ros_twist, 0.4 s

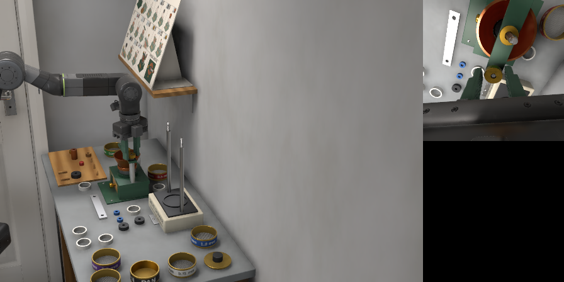R 285 -540 169, 0 0 -100, 86 -52 0, 35. Base. Camera -1303 -1129 989, 89 18 -42, 21 -98 2

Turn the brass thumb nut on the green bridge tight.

twist: {linear: {x: 0.000, y: -0.001, z: -0.001}, angular: {x: -0.01, y: 0.00, z: 1.08}}
gripper: {position: 0.035}
cmd_vel: {linear: {x: 0.000, y: 0.000}, angular: {z: 0.000}}
